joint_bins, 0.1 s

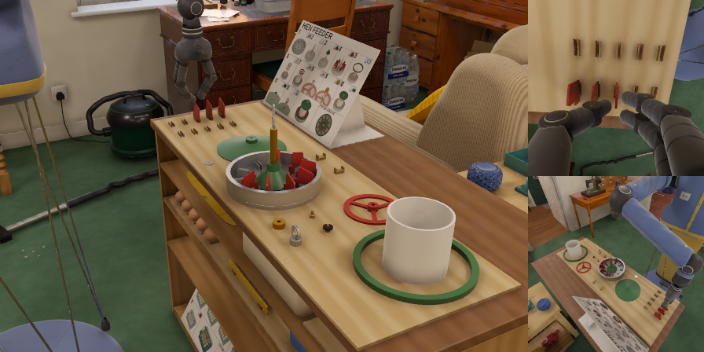R joints 91 -3 -111 94 -68 -1 6, 621 228 96, 0 0 -100, -100 -3 0, 12, tips 0 -18 176, 15 17 178, -15 17 178. Torso joints 792. Base. Camera 66 -1439 706, 38 81 -46, 90 -43 -1

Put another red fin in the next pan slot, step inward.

126 128 126 126 129 126 127 21 128 128 128 128 128 128 128 128 128 128 128 128 128
